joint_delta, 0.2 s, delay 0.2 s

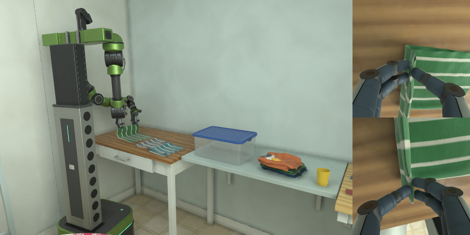R joints -34 -1 100 21 -70 142, 413 41 871, -3 -7 -100, -34 -94 8, 1, tips 0 -8 141, 12 10 144, -12 10 144. L joints -16 27 61 45 -90 85, 577 -15 871, -1 -8 -100, -33 -94 8, 0, tips 0 8 142, 12 -9 145, -12 -9 144. Torso joints 718. Base. Camera -1347 -1396 1400, 88 44 -20, 44 -90 -2

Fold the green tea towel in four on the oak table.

R586419653585442433499t500517492i500485493m500485494 L417490611430485629500t500483491i500515494m500513493
